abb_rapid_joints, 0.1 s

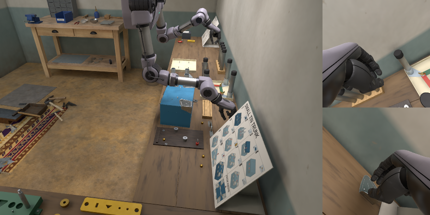R joints 2 3 85 6 -41 -14, 523 -291 890, 17 -9 -98, 97 18 15, 17, tips 15 31 125, 22 62 126, 5 63 125, -11 40 66, -27 38 59. L joints 0 26 127 17 -86 20, 461 359 1122, 5 1 -100, -99 -9 -5, 6, tips 16 -36 125, 21 -58 125, 5 -57 125, -11 -40 66, -27 -38 59. Torso joints 637. Base. Camera 286 -1348 1623, -11 83 -55, 99 13 0
T_ROB_R: MoveAbsJ [2.3,3.0,84.6,6.4,-40.7,-13.9], vmax, fine, tool0;
T_ROB_R: g_MoveTo 16.6;
T_ROB_R: Set_thumb [15.2,31.2,124.7];
T_ROB_R: Set_index [21.8,62.5,125.6];
T_ROB_R: Set_middle [5.0,63.2,125.3];
T_ROB_R: Set_ring [-11.3,40.4,66.1];
T_ROB_R: Set_little [-27.1,38.0,59.4];
T_ROB_L: MoveAbsJ [0.2,26.4,127.2,16.9,-85.5,19.6], vmax, fine, tool0;
T_ROB_L: g_MoveTo 6.4;
T_ROB_L: Set_thumb [15.5,-36.1,124.7];
T_ROB_L: Set_index [21.4,-58.0,124.9];
T_ROB_L: Set_middle [5.0,-57.1,124.9];
T_ROB_L: Set_ring [-11.3,-40.1,66.0];
T_ROB_L: Set_little [-27.0,-37.6,59.4];
Set_torso [637.0];
Set_base [0.0,0.0,0.0];

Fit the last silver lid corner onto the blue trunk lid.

T_ROB_R: MoveAbsJ [5.1,2.1,75.7,-6.1,-36.0,-4.2], vmax, fine, tool0;
T_ROB_R: g_MoveTo 16.3;
T_ROB_R: Set_thumb [15.3,31.2,124.7];
T_ROB_R: Set_index [22.0,62.3,125.1];
T_ROB_R: Set_middle [5.0,62.5,124.8];
T_ROB_R: Set_ring [-11.3,40.2,66.4];
T_ROB_R: Set_little [-27.5,38.1,58.7];
T_ROB_L: MoveAbsJ [0.2,26.4,127.2,17.0,-85.6,19.7], vmax, fine, tool0;
T_ROB_L: g_MoveTo 6.5;
T_ROB_L: Set_thumb [15.5,-35.7,124.3];
T_ROB_L: Set_index [21.2,-58.1,124.9];
T_ROB_L: Set_middle [5.0,-56.6,124.9];
T_ROB_L: Set_ring [-11.4,-40.1,66.1];
T_ROB_L: Set_little [-27.3,-37.5,59.5];
Set_base [-0.3,0.1,0.0];
